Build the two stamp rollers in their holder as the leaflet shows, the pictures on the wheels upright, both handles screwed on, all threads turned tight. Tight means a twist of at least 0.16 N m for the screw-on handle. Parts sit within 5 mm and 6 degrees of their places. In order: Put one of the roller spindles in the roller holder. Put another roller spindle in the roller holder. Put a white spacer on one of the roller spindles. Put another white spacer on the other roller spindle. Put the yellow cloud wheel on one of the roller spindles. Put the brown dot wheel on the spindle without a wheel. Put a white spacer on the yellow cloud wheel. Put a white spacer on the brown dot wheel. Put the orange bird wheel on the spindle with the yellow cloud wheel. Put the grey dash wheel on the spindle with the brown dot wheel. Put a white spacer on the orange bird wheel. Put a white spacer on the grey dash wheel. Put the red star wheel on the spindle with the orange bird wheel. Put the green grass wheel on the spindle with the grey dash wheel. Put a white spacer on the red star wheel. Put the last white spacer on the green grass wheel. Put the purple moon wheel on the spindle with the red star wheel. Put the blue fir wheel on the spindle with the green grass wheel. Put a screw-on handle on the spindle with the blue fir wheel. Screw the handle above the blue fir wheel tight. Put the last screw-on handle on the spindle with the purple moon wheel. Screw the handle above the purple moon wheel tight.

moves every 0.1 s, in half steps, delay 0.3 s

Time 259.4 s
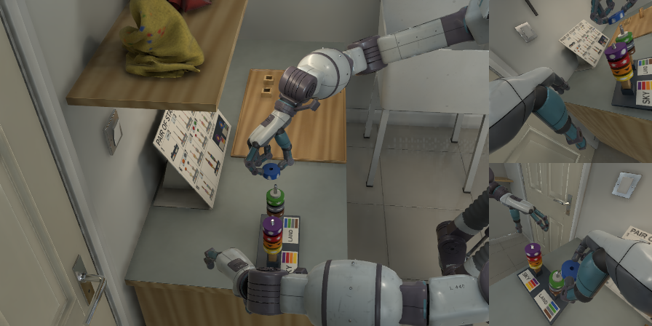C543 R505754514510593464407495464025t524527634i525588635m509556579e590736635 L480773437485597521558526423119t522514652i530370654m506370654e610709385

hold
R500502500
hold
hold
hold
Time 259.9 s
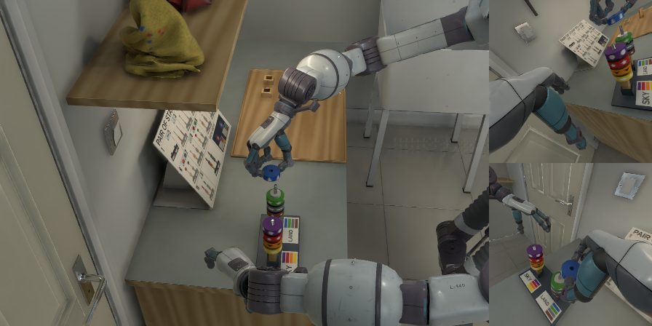C543 R505754513510593463407495463025t524527634i525588635m509556579e589736634 L480773437485597521558526423119t522514652i530370654m506370654e610709385

R507504486
R513510473
R515514468
R510514476
R505516487
R501518497
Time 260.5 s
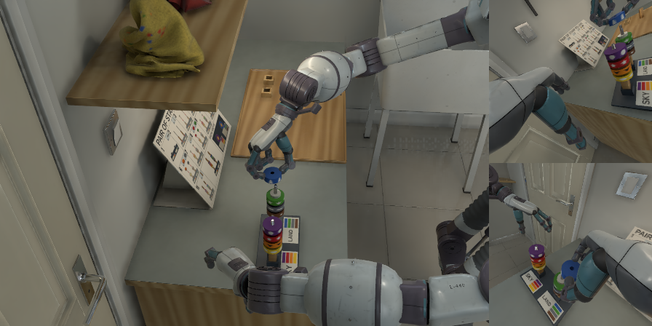C543 R507755511510592463407496463025t524527634i525588635m509556579e589737632 L480773437485597521558526423119t522514652i530370654m506370654e610709385

R500524500
R500530500
R500532500
R500526500
R500516500
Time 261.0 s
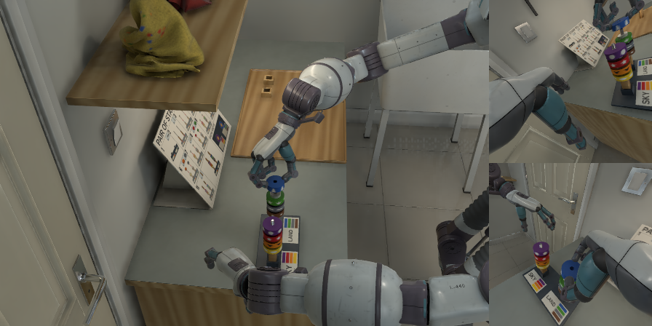C543 R508759508510593463407496463025t524527634i525588635m509556579e590740630 L480773437485597521558526423119t522514652i530370654m506370654e610709385

hold
hold
hold
Rt500504498i500496499
Rt499500500i500499500
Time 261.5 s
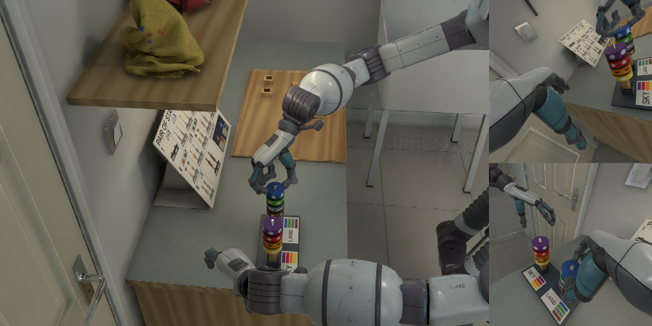C543 R508765508510592463407495463025t524527634i525588635m509556579e592743630 L480773437485597521558526423119t522514652i530370654m506370654e610709385

R500498500t500499500i500501500
hold
Rt500499500i500501500
Rt500498500
Rt498495504i499505503m500500501
Rt501492507i498507506m500499506
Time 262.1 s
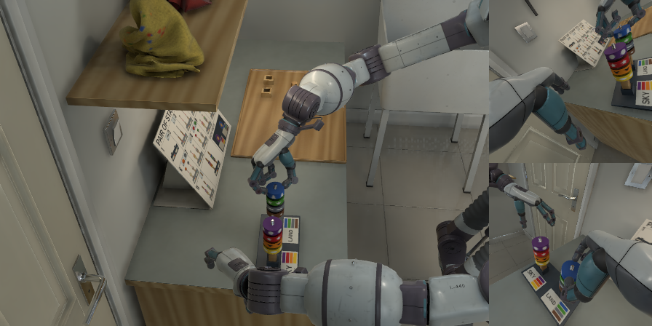C543 R508765508510593463407495463027t524526634i525590635m509556579e591742630 L480773437485597521558526423119t522514652i530370654m506370654e610709385

Rt497496506i499505505m500500507
Rt498499502m500500507
Rm500500507
Rm500499506
R500488504t502501500m500499505
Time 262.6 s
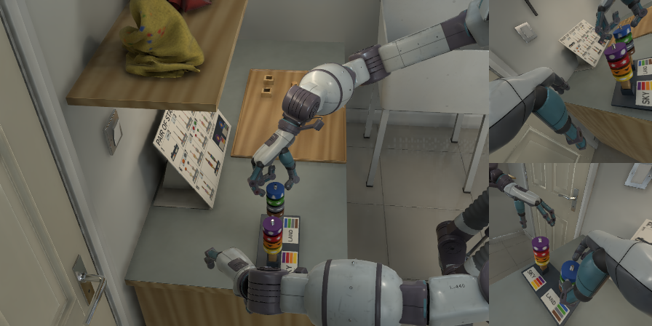C543 R508765508510593463407495463037t523519640i523597641m509556585e591742630 L480773437485597521558526423119t522514652i530370654m506370654e610709385

R499466509
R499444529t501500500e491470525
R501434554e498464546
R502442566
R504464557
